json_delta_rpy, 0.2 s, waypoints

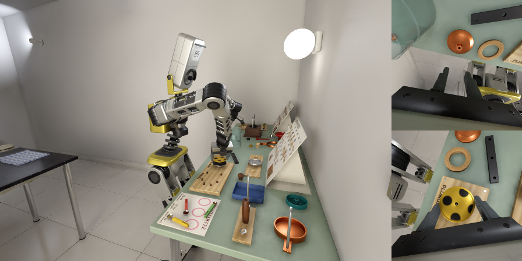R 263 28 867, -25 43 -87, 86 51 0, 80. L 212 286 941, -45 0 -89, 1 -100 0, 37. Base. Camera 549 -974 1314, -38 89 -26, 92 38 -5

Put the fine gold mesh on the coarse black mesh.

{"right": {"position": {"x": 0.0, "y": 1.0, "z": -2.0}, "grip": 0.64}, "left": {"position": {"x": 0.0, "y": 0.1, "z": 0.0}}, "base": {"forward": 0.0, "left": 0.1, "turn_left": 0.0}}
